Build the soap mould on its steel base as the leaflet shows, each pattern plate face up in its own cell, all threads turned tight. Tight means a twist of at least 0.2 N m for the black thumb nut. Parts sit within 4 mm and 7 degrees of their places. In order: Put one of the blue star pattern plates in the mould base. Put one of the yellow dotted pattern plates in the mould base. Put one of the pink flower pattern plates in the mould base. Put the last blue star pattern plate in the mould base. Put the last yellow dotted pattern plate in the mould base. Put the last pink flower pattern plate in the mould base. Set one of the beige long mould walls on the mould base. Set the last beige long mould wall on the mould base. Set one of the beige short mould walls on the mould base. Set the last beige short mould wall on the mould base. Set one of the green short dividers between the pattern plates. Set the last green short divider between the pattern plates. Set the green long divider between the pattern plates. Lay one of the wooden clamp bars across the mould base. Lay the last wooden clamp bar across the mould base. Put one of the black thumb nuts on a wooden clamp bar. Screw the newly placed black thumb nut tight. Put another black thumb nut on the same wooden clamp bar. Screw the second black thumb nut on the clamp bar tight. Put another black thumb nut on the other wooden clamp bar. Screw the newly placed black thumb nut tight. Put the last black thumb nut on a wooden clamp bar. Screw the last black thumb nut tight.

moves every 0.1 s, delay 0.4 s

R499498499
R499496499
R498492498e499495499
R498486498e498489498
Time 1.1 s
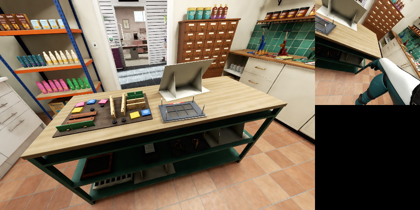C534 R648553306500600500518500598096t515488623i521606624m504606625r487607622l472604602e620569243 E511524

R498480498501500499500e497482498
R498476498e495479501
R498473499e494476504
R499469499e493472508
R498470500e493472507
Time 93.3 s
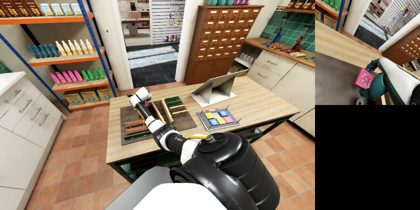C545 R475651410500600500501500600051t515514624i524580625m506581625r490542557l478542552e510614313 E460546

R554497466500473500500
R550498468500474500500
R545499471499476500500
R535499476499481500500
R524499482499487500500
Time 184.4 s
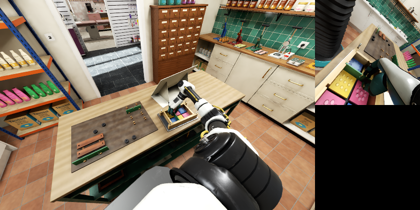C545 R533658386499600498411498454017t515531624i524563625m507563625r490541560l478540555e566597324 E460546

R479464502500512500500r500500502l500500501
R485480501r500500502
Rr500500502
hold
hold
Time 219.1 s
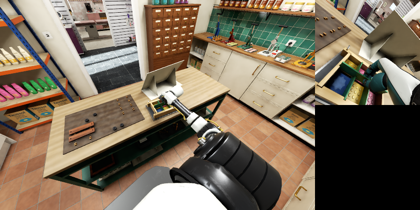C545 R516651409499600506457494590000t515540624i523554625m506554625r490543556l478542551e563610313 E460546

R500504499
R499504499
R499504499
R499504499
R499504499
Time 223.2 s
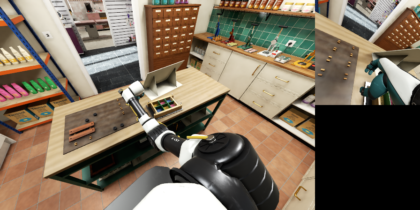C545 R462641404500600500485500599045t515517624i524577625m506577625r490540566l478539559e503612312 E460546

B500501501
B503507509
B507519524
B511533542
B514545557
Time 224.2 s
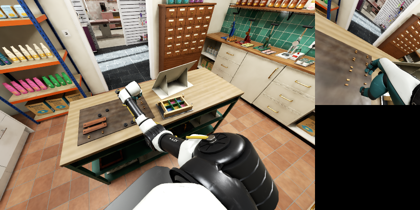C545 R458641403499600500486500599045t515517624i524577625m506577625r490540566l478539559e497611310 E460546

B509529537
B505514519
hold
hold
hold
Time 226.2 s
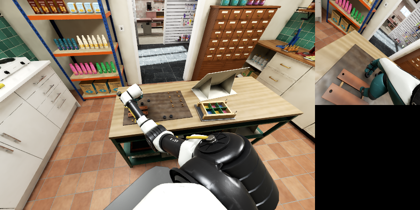C545 R460648404500600500486500599045t515517624i524577625m506577625r490540566l478539559e502612311 E460546

hold
hold
hold
hold
hold
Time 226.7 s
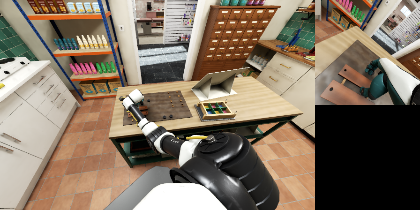C545 R461656404500600500486500599045t515517624i524577625m506577625r490540566l478539559e503614309 E460546

R499498499
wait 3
R498505498
R497513498500501500500
R498518498
R499515499
R500508499
R500502498
hold
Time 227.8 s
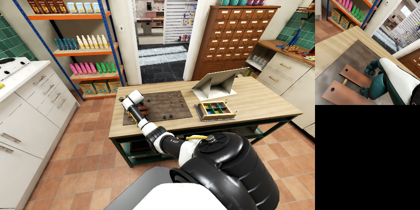C545 R460659404500600500486500599045t515517624i524577625m506577625r490540566l478539559e502613309 E460546

Rt500507500i500495500m500495500
hold
Rt500506500i500495500m500495500
Rt500501500i500499500m500499500
Rt501510498i500496499m500496498r500500499l501500499
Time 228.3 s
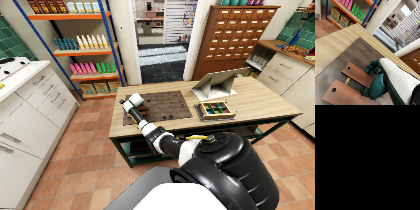C545 R460663404500600500487500599045t515517624i524577625m506577625r490540566l478539559e502613309 E460546

Rt502519495i499492498m500492497r500500497l501500497
Rt502524493i499489497m500489496
Rt502522494i499489498r500500497l501500497
Rt501522494i499488498m500488497r500500497l501500498
Rl500500498
Rr500500497l500500498
hold
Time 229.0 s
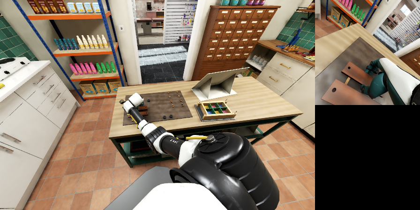C545 R460663404500600500487500599035t515523624i524573625m506573625r490540564l479539557e502613309 E460546

Rt502522494r500501497l500501498
hold
R500493499
R500483499r500501498l500501498
R500470499
R500457499
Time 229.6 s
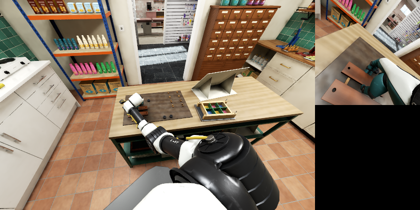C545 R460663404500600500487500599034t515523624i524572625m507573625r490540558l479540553e502613309 E460546

R506452501500504500500r500502499l500501500
R517455504500512500500
R531468507500521500500
R542483511500528500500
R549494513500533499500
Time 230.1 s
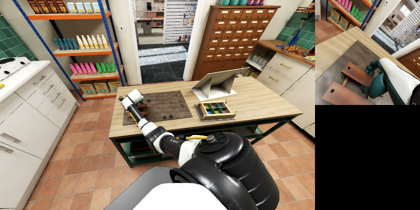C545 R460654404500600500487500599034t515523624i524572625m507573625r490541556l478541551e502613310 E460546

R550498514500534499500
R550498514500535500500
R550498513500534500500
R549498512500534499500
R545497511500531499500
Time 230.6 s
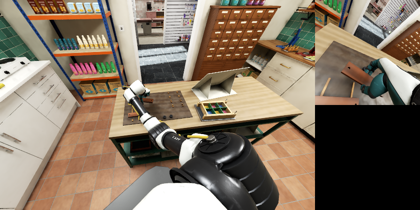C545 R475641409500600500523500597034t515523624i524572625m507573625r490543556l478542551e505611314 E460546

R537497509500526500500
R528497507500519500500
R516498504500512500500
R507498500
hold
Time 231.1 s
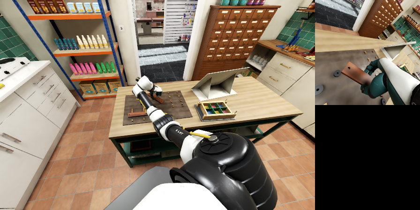C545 R501641416500600500575500566034t515523624i524572625m507573625r490543556l478542551e511603325 E460546

R500498498
hold
hold
B499497495
B497490487
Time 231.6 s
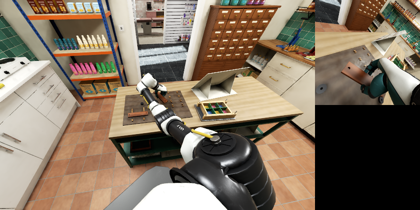C545 R507641418500600500584500554034t515523624i524572625m507573625r490543556l478542551e511601327 E460546

B494482477
B491475468
B488469459
B486464452
B485461447
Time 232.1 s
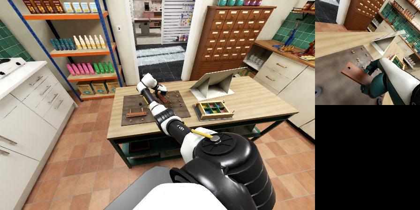C545 R508641418500600500584500554034t515523624i524572625m507573625r490543556l478542551e512601327 E460546

B484458442
B483456440
B482455440
B483457442
B484459445
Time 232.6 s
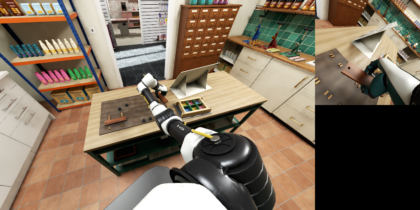C545 R507641418500600500584500554034t515523624i524572625m507573625r490543556l478542551e512601327 E460546

Rt503522494m499488496 B486463450
B488468457
B490474465
B493480474
B496488484
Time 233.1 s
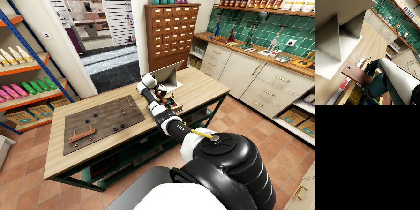C545 R507641418500600500584500554034t515523624i524572625m507573625r490543556l478542551e507601326 E460546

R499498498500500499500
hold
hold
hold
R503498500
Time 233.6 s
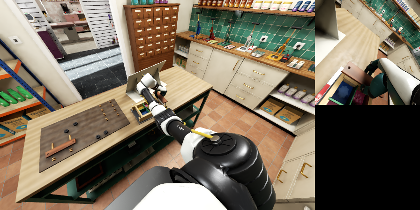C545 R506641418499600500584500554034t516523624i524572625m506572625r490543556l478542551e509601326 E460546

hold
hold
hold
hold
R504502499
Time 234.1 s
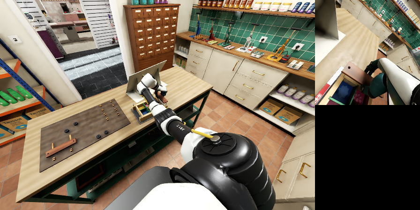C545 R507641418500600500584500554034t516523624i524572625m506572625r490543556l478542551e511601327 E460546

R508506501500499500500
Rt500522494m500489497
R503500500
hold
hold
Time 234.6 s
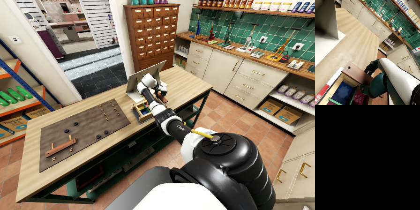C545 R508642418500600500584500554034t516523624i524572625m506572625r490543556l478542551e512601327 E460546

hold
hold
hold
R500498498
R499499498500501499500
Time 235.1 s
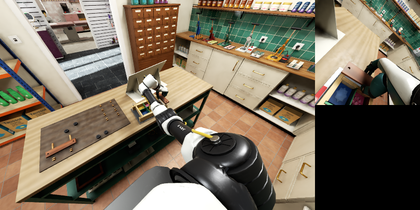C545 R509643419500600500584500555034t515523624i524572625m506573625r490543556l478542551e513601327 E460546

R499499498500502499500
R498499498500502500500
R500500498
R500502498500501500500
R501503498
R500502498
R500502499t503522494m499488496
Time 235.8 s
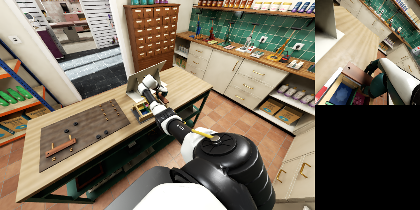C545 R509644419501600500585499553034t515523624i524572625m506573625r490543556l478542551e512600328 E460546

R500503499
R500502498
hold
hold
hold
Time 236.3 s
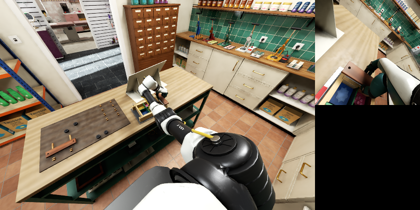C545 R509646419501600500585499553034t515523624i524572625m506573625r490543556l478542551e511600328 E460546

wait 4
R500499497
R500501497
R500503498
R499503498
R499503498
R500503498
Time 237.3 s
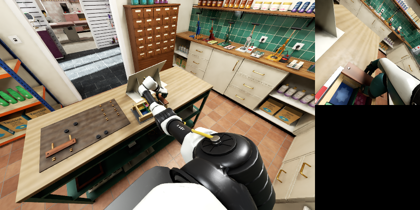C545 R509647418501600500585499553034t515523624i524572625m506573625r490543556l478542551e511601327 E460546

R500504498
R500503498
R500503498
R500503498
R500502498
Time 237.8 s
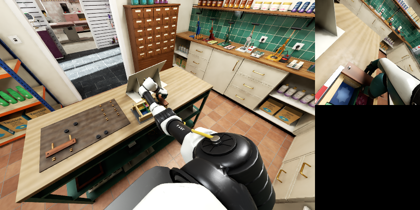C545 R509649418501600500585499553034t515523624i524572625m506573625r490543556l478542551e511601327 E460546

hold
hold
Rt501517496i499491498m500491497
Rt500506499i500497499m500497499
Rt500499500i500501500m500501500
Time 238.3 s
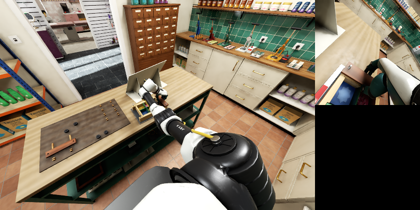C545 R509651418501600500585499553034t515523624i524572625m506573625r490543556l478542551e511601327 E460546

Rt500497500i500503500m500503500
Rt500495500i500504500m500504500
R500498498
Rm500501500
hold
R500496498
R499484498500499500500
R496471496500496500500t500499500r500499502l500499501
R483469488501486500500r500497503l501498505
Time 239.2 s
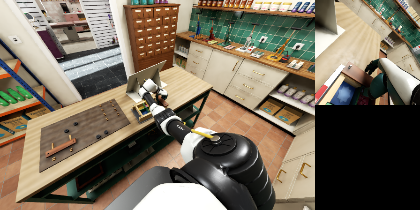C545 R509651418501600500585499553045t515518624i524577625m506577625r490543556l478542551e511601327 E460546

R470478478500474500500r500498506l500499503
R460489471500466500500r500499504l501498505
R458495470500464500500l501499504
R458499470500464500500r500500502
R459499471500464500500r500500502
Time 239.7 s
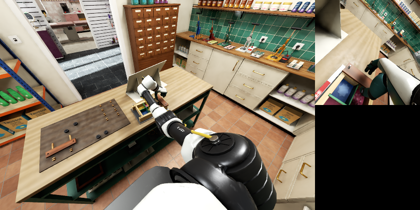C545 R505643416501600500578499562045t515517624i524577625m506577625r490541558l478540554e512603325 E460546

R459499472500464501500r500500502l500500502
R459499472500464501500r500500502
R461498473500467501500r500500502
R464498474500469500500r500500502
R472498480499476500500
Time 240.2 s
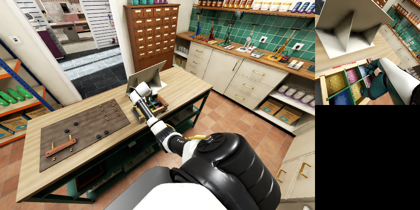C545 R485641402501600501528499596046t515517624i524577625m506577625r490540563l479539558e513616311 E460546

R481498486499483500500
R490498493500491501500
hold
hold
hold
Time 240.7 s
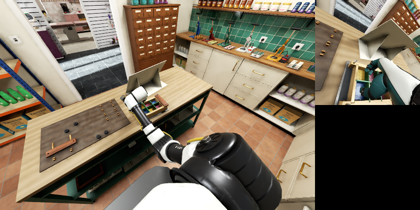C545 R468641391501600500478500597046t515517624i524577625m506577625r490540566l479539560e510621302 E460546

hold
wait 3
B501502502
R500499499 B502510507
B505521514
B508533521
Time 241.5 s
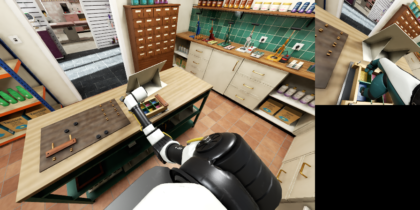C545 R466641390500600500473500596046t515517624i524577625m506577625r490540566l479539560e510621301 E460546

B510544528
B512553534
R498498498 B513559539
B514564542
B515569545
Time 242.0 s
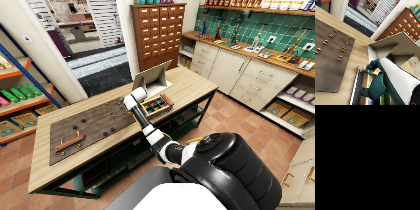C545 R465641389500600500473500596046t515517624i524577625m506577625r490540566l479539560e510621301 E460546

B515568545
B514567544
B514565543
B513560539
B512552535
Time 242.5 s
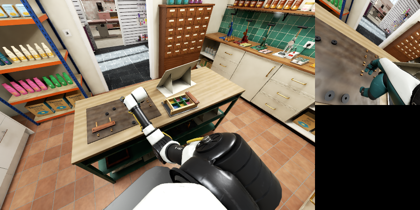C545 R466641390500600500473500596046t515517624i524577625m506577625r490540566l479539560e514621302 E460546

B510543529
B507533522
B505521514
B502509506
hold
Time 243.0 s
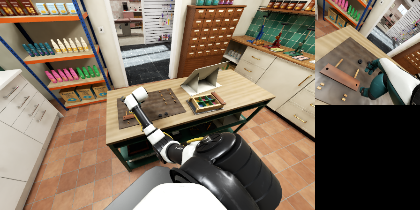C545 R467641390500600500473500596046t515517624i524577625m506577625r490540566l479539560e515621303 E460546

hold
hold
hold
hold
hold
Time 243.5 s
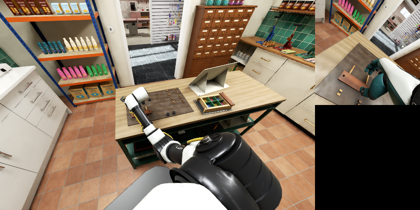C545 R467642390500600500473500596046t515517624i524577625m506577625r490540566l479539560e511621302 E460546

hold
hold
R501508499
R501517499
R502526499
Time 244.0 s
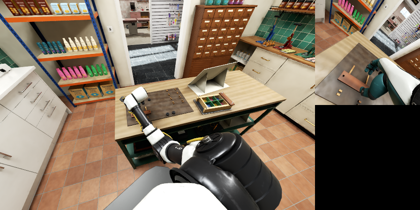C545 R466641390500600500473500596046t515517624i524577625m506577625r490540566l479539560e510621302 E460546

R503527500
R503525500
R502517499500501500500
R501507499
hold
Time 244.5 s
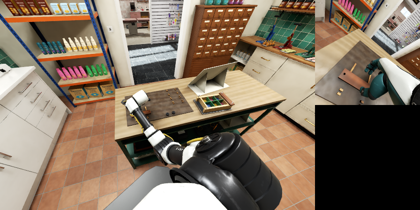C545 R467649390500600500473500596046t515517624i524577625m506577625r490540566l479539560e511622300 E460546

hold
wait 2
R499507499
R499515499
R500519498
R500515499500499500500
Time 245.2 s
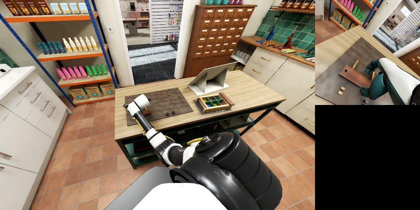C545 R468656390500600500473500596046t515517624i524577625m506577625r490540566l479539560e513623299 E460546

R500509499
hold
hold
Rt500505500i499494500m500495500
Ri499490500
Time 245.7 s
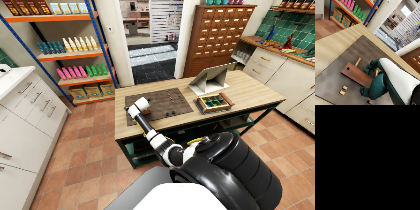C545 R468662390500600500473500596046t515517624i524577625m506577625r490540566l479539560e513624298 E460546

Rt500505500i500495500m500495500
Rt500499500i501500500m500495500
Rt500504499i500497499m500498499
Rt501513498i499492499m500495498r500500498l500500498
Rt502522495i498489498m500492497r500500497
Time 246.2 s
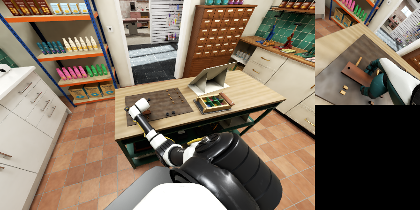C545 R468663391500600500473500596038t515519624i524572626m506573625r490540566l479539560e513624298 E460546

Rt502524494i499489497m500490496l501500497
Rt502524494i499487497m500489497r500500497
Rr500500497l501501497
hold
Rr500500497l500500498
Rl500500498
Rr499500497l500500498
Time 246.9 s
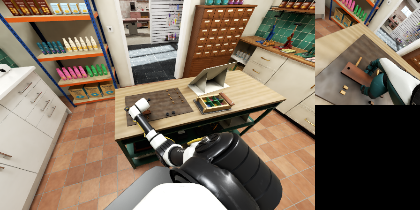C545 R468663391500600500473500596034t515521624i524570625m507571625r491540562l479539557e514624298 E460546

hold
Rr500501498l500501498
R500493498
R500483498
R500470499t503524494r499501499l500501499
R500457500
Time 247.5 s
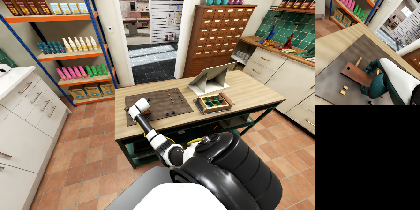C545 R468663391500600500473500596034t515521624i524570625m507571625r490540557l479540552e514624298 E460546

R504452500500495500500
R512456501500486500500r500502500
R521469502500476500500
R528484503500469500500
R530494504500466500500
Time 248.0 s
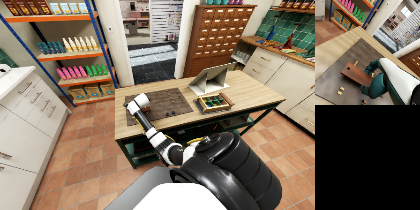C545 R468651391500600500472500596034t515521624i524570625m507571625r490542556l478542551e513623299 E460546

R531498504500465501500
R530498504500465501500
R530499503500465501500
R529498504499465500500
R530498504499465500500
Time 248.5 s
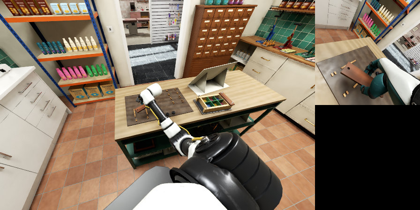C545 R479641392501600500433500575034t515521624i524570625m507571625r490543556l478542551e530620309 E460546

R530498505500465501500
R530499504500466501500
R529498504500467501500
R527498504500469500500
R521498502500475500500
